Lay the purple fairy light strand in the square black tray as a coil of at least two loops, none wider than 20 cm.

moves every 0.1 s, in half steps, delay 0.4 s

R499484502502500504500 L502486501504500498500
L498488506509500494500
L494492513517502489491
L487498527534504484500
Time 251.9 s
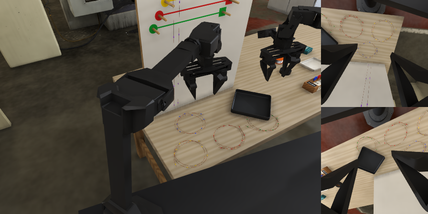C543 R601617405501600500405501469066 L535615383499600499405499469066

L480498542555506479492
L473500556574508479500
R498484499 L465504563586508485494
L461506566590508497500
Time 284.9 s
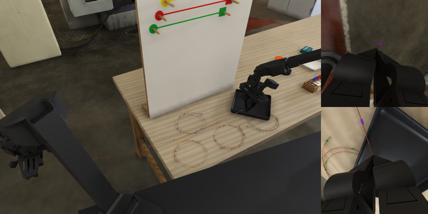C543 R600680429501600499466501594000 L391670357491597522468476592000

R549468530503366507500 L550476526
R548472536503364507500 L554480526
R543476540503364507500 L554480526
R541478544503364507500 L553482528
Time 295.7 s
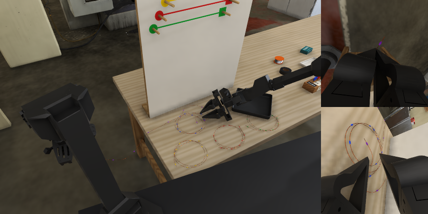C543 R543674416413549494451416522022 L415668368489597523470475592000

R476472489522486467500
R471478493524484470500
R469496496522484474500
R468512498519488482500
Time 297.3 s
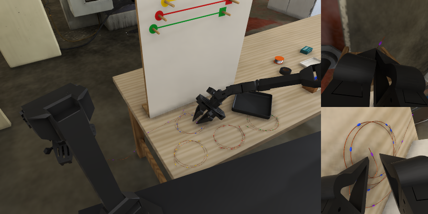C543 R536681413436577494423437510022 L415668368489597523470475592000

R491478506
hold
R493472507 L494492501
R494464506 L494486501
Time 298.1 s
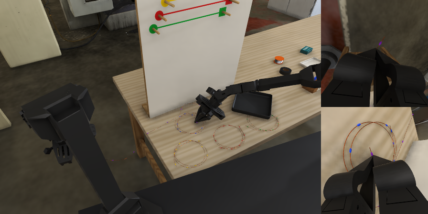C543 R536681413436577494423437509000 L415668368489597523470475592000

R526366500522486500500 L481438507
R538376497528480494500 L481438507
R546384492531474489500 L483438508
R550390490532468488500 L482438510
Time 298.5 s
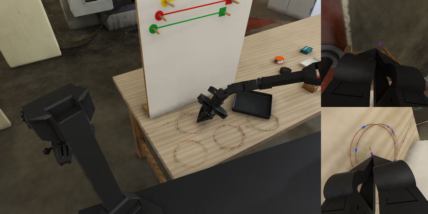C543 R538678413439579493421439509000 L415666366491597521469477592000

R551396488532468488500 L485440509
R545404489528470490500 L484444506
R534416492522478493500 L484450506
R522428493517484497500 L484458506
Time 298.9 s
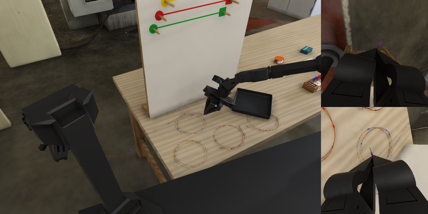C543 R546666412445584497417445493000 L414660366491597521469477592000

R508440496
R499446497507494504500
hold
hold
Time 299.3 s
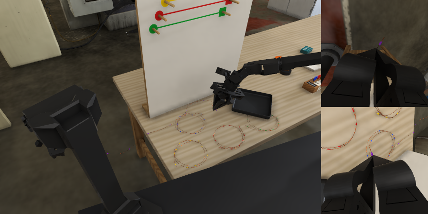C543 R554658411454589501415456473000 L414656366491597521469477592000

hold
R495450504507494507500 L488472507
R500448507509488504500 L486470507
R514448512517478499500 L484466506
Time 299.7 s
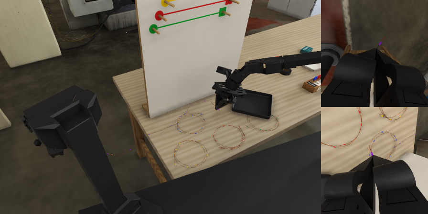C543 R555657410456590501414459470000 L413655366491597521469477592000

R527446520522468495500 L482460505
R541444529527458492500 L481458504
R551446536529452485500 L479456503
R559448541528448480500 L479456503
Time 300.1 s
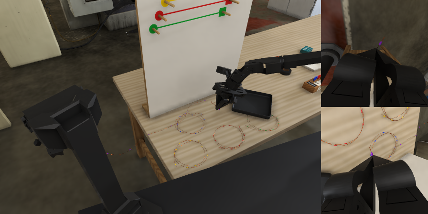C543 R556657410458591501415461466000 L413655366491597521469477592000

R562450541526444479500 L480454501
R565454540523442479500 L479452503
R565454540519442479500 L477452502
R565458540516440479500 L477452502
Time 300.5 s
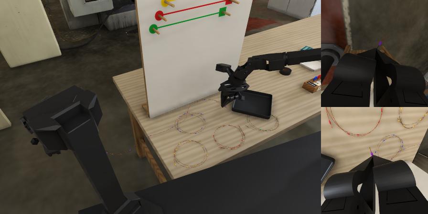C543 R563656413466594504423475441000 L412652365491597521469477592000

R567460540512440479500 L476454501
R571462542509440479500 L472454498
R575462542505440482500 L469456496
R581468544504438483500 L461460494
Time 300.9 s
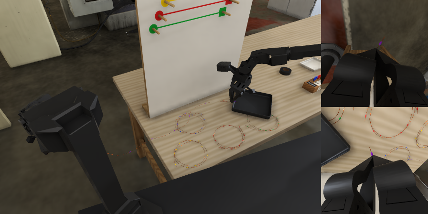C543 R574655418480598504446493416000 L410649365491597521469477592000

R586474545502438487500 L453466491
R593488547501438491500 L436480481
R598502551501442496500 L418500475
R598516551502448501500 L407518470
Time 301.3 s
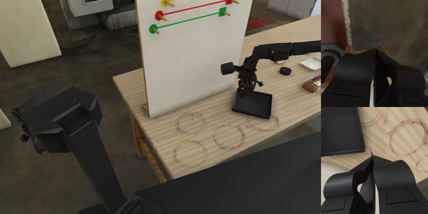C543 R586655424493600502479501402000 L407646363491597521469477592000

R590524550502458504500 L409528474
R566528539504470505500 L429536484
R538528525 L451540494
R516520515506492506500 L468534501
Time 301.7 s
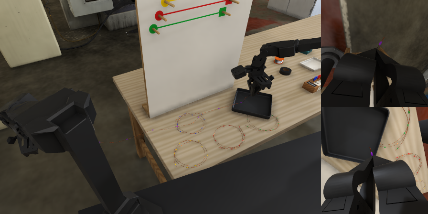C543 R601658430502600499516499401000 L398645360490597522470475592000

R514512519 L468522493
R515506522 L472510491
R516504523 L479504488
R516508523 L488506490
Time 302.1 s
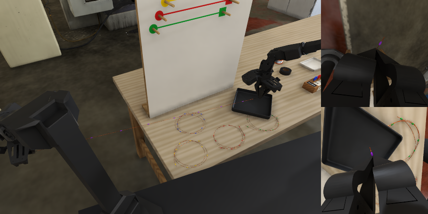C543 R611666433501600499534498406000 L390653358492597523471476593000

R516514523 L496510492
R519520522 L502518497
R519524522 L509524501
R515524522 L516526505
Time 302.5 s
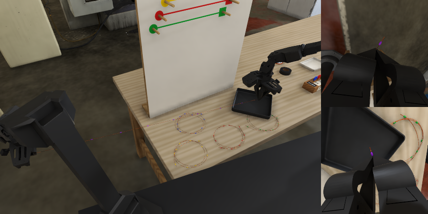C543 R610667433499600500535500406000 L390657359491597523471475592000

R511524519 L517526507
R506522516 L519522508
R502520511 L519520510
R500514507 L518516509
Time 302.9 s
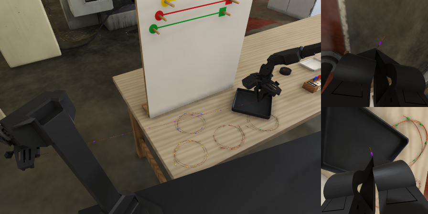C543 R611671434500600500534500406000 L391660359490597523470475592000

R497508505 L513510509
hold
L502500504
R497496505
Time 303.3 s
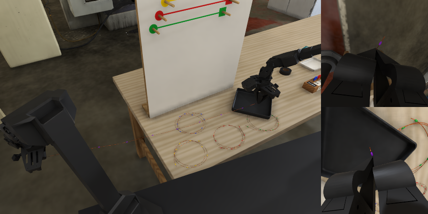C543 R613675436500600500533500406000 L394665360489597523469475592000

hold
hold
hold
R497500505
R497506505502500501522
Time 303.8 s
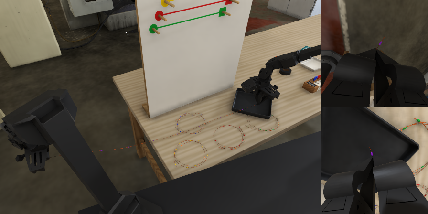C543 R613677436500600500533500406000 L396666360489597523469475592000

R497506505
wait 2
R495490504502502504500
R494462506502512504500
R494432506501528503500
